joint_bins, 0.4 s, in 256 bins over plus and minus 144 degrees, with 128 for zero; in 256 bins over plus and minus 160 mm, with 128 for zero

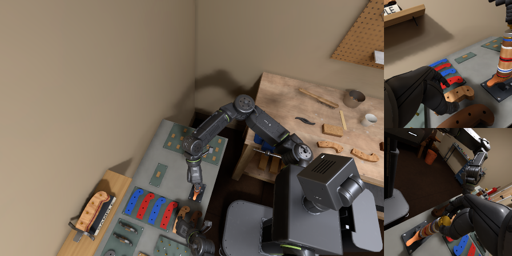R joints 103 35 -97 96 130 -67 -55, 459 -40 185, -2 -2 -100, -33 94 -1, 19, tips 12 24 104, 21 54 105, 5 57 103, -8 33 49, -18 34 45. L joints 107 58 -124 128 42 -37 96, 475 122 83, 0 -40 -92, -99 12 -5, 24, tips 13 -14 104, 13 -64 106, 6 -36 62, -8 -34 55, -18 -33 50. Torso joints 741. Base. Camera 409 237 1122, 14 -50 -86, -97 -25 -1

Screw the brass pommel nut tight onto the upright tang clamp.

145 127 111 143 100 145 193 14 128 128 128 128 128 128 128 128 128 128 129 127 128 129 127 128 128 128 128 128 128 128 75 128 128 128 128 128 128 128 128 128 128 128 128 128 128 128 127 128 128 128
